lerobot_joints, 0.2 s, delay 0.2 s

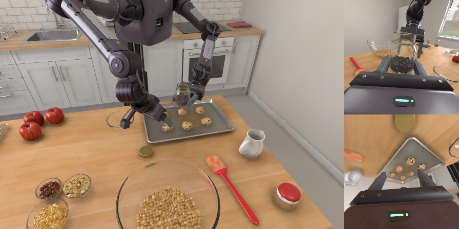R joints -27 109 -5 88 -43 50 -160, 419 -452 135, 8 56 -83, -100 9 -3, 88. L joints 62 -3 -108 65 20 18 -110, 446 -335 161, 5 -100 0, -100 -5 0, 59. Torso joints 855. Camera 770 -935 597, -42 69 -59, 85 53 0
{"right_j1.pos": -26.8, "right_j2.pos": 109.1, "right_j3.pos": -5.2, "right_j4.pos": 88.3, "right_j5.pos": -43.3, "right_j6.pos": 50.1, "right_j7.pos": -160.1, "right_grip.pos": 80, "left_j1.pos": 61.8, "left_j2.pos": -2.7, "left_j3.pos": -107.5, "left_j4.pos": 65.5, "left_j5.pos": 20.0, "left_j6.pos": 17.8, "left_j7.pos": -110.1, "left_grip.pos": 54, "t1.pos": 855.5}

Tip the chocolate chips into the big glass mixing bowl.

{"right_j1.pos": -28.9, "right_j2.pos": 100.4, "right_j3.pos": 3.5, "right_j4.pos": 85.0, "right_j5.pos": -39.7, "right_j6.pos": 71.5, "right_j7.pos": -152.7, "right_grip.pos": 80, "left_j1.pos": 61.9, "left_j2.pos": -2.6, "left_j3.pos": -107.5, "left_j4.pos": 65.6, "left_j5.pos": 20.0, "left_j6.pos": 17.7, "left_j7.pos": -110.1, "left_grip.pos": 46, "t1.pos": 855.5}
